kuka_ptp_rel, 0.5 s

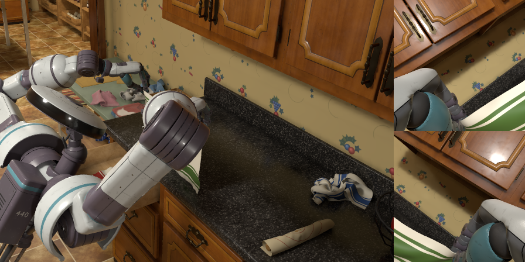R joints 25 142 41 139 54 -45 106, 611 -60 1206, 53 13 -84, 81 19 55, 0, tips 20 52 153, 30 64 155, 6 63 153. L joints -35 92 104 135 73 -57 42, 614 321 1199, 53 -13 -84, -81 20 -54, 0, tips 18 -52 153, 31 -63 155, 6 -63 154. Torso joints 302. Base. Camera -305 -1171 1957, 55 68 -47, 79 -60 6

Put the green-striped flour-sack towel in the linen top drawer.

R: PTP_REL {A1 -11.13, A2 -3.88, A3 6.60, A4 -2.86, A5 -1.59, A6 -4.90, A7 -5.54}
L: PTP_REL {A1 -2.44, A2 2.17, A3 -2.40, A4 -2.57, A5 -3.09, A6 2.28, A7 0.11}
